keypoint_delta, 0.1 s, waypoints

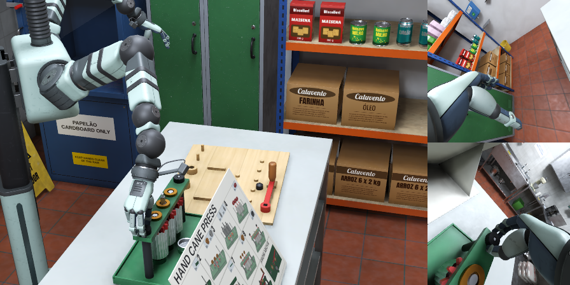R -188 852 1181, 0 100 0, -34 0 -94, 23, tips 12 21 104, 20 57 106, 5 56 105, -8 34 49. L -245 767 2239, 0 100 0, -93 0 -36, 81, tips 13 10 103, 18 -89 104, 3 -89 105, -11 -90 102. Base. Camera 1013, -1 47 88, 100 3 0

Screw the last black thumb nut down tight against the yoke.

R501500499506500477493500521t503509498i499496499m500498499r500501499 L500500499501500500501500500 B500500500
